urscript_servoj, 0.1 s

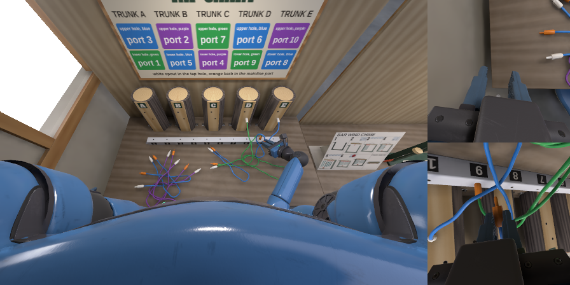R joints 35 -7 101 49 -72 106, 495 -307 984, 70 39 -60, -52 85 -5, 15. L joints 87 -6 130 30 -106 -90, 205 549 1092, 50 22 -84, -19 -92 -35, 35. Torso joints 831. Base. Head 0 62. Camera 94 1 1738, 47 0 -88, 0 -100 0
servoj([0.6069, -0.1150, 1.7577, 0.8621, -1.2573, 1.8464]) # right
rq_move(215) # right
servoj([1.5216, -0.0973, 2.2688, 0.5316, -1.8480, -1.5776]) # left
rq_move(159) # left
set_torso([0.831])
set_base([0.000, 0.000, 0.0000])
set_head([0.0004, 1.0814])

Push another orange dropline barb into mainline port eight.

servoj([0.5704, -0.1032, 1.6439, 0.9732, -1.1509, 1.7961]) # right
rq_move(254) # right
set_base([0.000, 0.000, -0.0002])
